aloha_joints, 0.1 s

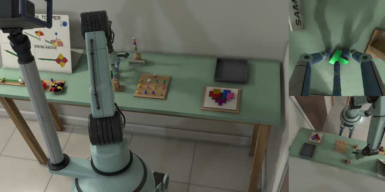R joints -20 30 97 -6 42 -134, 468 178 17, 1 1 -100, -93 37 -1, 37, tips 0 -27 146, 23 13 146, -23 14 146. Torso joints 155. Base. Camera -732 -447 1239, 63 25 -73, 24 -96 -12
[-0.347, 0.529, 1.692, -0.096, 0.727, -2.345, 0.26, 0.000, -0.027, 0.146, 0.023, 0.013, 0.146, -0.023, 0.014, 0.146, 0.155, 0.000, 0.000, 0.000]

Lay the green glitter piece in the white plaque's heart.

[-0.348, 0.528, 1.693, -0.097, 0.726, -2.345, 0.23, 0.000, -0.022, 0.146, 0.019, 0.011, 0.146, -0.019, 0.011, 0.146, 0.155, 0.000, 0.000, 0.000]
